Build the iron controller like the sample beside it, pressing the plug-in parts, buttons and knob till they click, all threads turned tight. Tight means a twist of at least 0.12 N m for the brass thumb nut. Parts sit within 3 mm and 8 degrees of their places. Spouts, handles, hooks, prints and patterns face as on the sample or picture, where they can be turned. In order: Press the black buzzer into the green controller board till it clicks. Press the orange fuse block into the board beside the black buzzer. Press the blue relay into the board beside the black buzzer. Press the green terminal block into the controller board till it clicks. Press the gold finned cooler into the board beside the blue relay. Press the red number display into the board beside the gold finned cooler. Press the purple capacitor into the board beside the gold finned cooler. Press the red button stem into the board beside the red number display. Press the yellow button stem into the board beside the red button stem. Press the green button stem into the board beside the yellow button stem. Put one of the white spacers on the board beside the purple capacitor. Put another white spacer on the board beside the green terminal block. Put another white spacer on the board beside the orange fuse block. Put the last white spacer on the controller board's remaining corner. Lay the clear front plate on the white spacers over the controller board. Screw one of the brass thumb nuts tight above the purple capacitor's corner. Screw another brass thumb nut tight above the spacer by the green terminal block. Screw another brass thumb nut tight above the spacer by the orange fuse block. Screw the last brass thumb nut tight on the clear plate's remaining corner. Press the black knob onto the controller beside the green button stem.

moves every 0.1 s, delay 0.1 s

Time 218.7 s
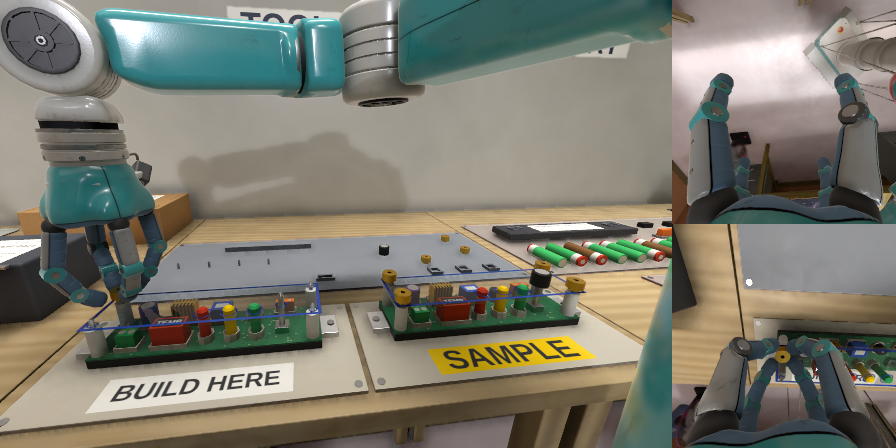C517 R443537313500600500582500443017t500484623i513500622m500515622r481500623e512478336 L389477194500600499569501572126t500573623i573500623m500427623r427500623e397449127 E454517

R513484505i502500500m500501500
R526486512500501500500t500498500i504500500m500502501
R537491518500502500500i505500501m500503502r500500501e535491517
R544496520500503500500
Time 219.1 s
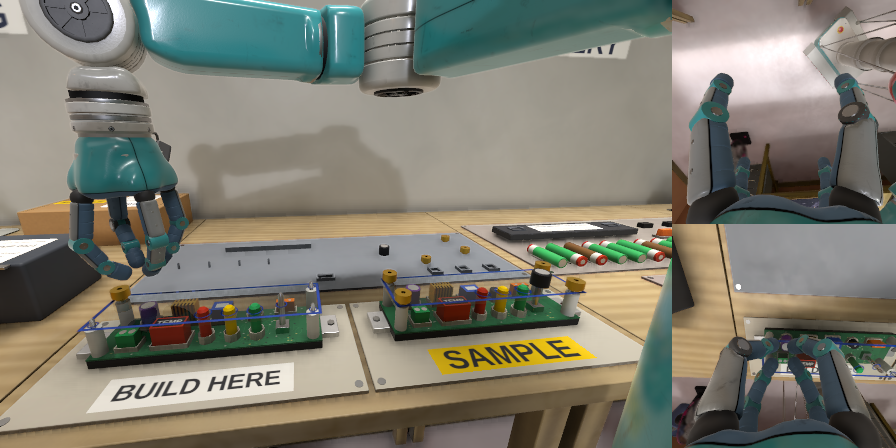C517 R451531316500600500582500442019t500483623i515500622m500516621r482500623e518475339 L389477194500600499569501572126t500573623i573500623m500427623r427500623e397449127 E454517

R546499520500503500500
R546499521500503500500t500500501
R546499521500504500500
R546499521500505499500m500501500
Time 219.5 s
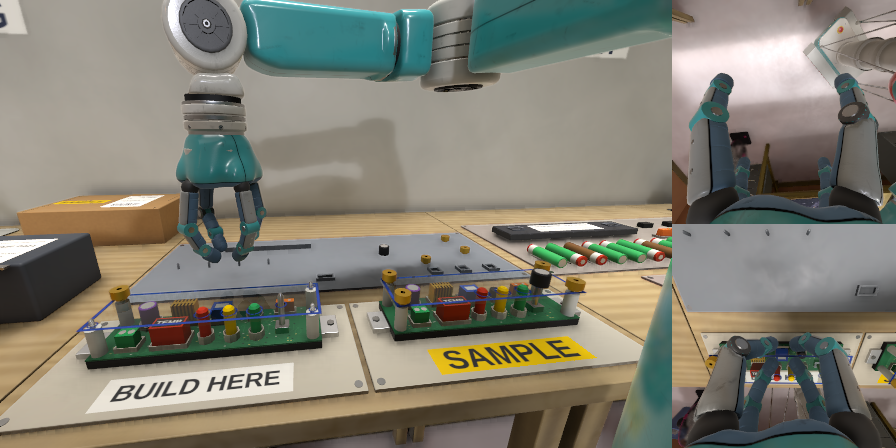C517 R471531326499600500579501438022t500482623i518500623m500518623r482500624e538472346 L389477194500600499569501572126t500573623i573500623m500427623r427500623e397449127 E454517

R546499521500504499500
R545499521500504500500
R545499521500504500500e549489495
R546499521500505500500e548487491
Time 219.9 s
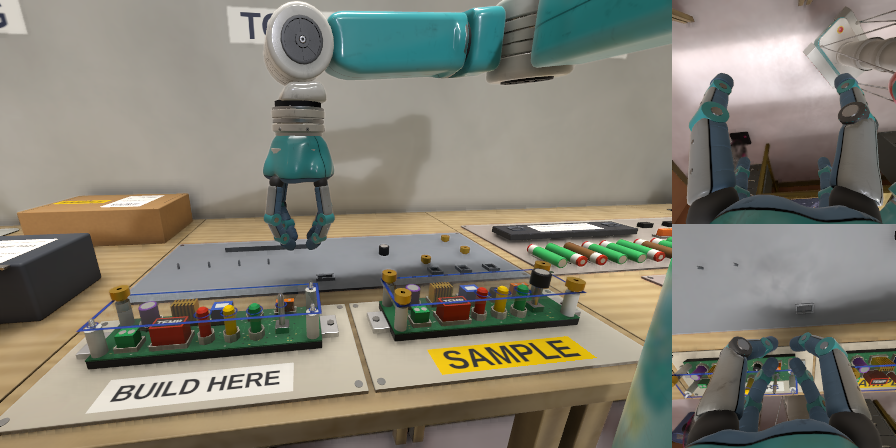C517 R490531335499600500574501433023t500482624i518500623m500518623r482500624e560470347 L389477194500600499569501572126t500573623i573500623m500427623r427500623e397449127 E454517

R546499521500505500500e544488488
R546499521500504499500e543487485
R545498521500504499500
R545499520500504500500
